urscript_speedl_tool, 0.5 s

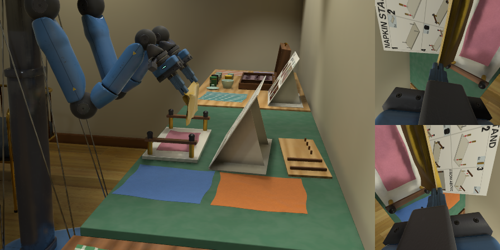R -8 298 1593, 62 78 -10, 77 -62 -13, 2. L 31 296 1814, 62 78 -11, -77 63 13, 2. Base. Camera 1338, 0 26 97, 100 -2 0

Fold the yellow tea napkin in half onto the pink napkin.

speedl(in_tool([0.005, -0.009, 0.030, -0.01, -0.01, 0.01]), a=5) # right
rq_move(255) # right
speedl(in_tool([-0.003, 0.011, 0.032, 0.00, 0.00, 0.00]), a=5) # left
rq_move(255) # left
set_base([0.000, 0.000, 0.000])
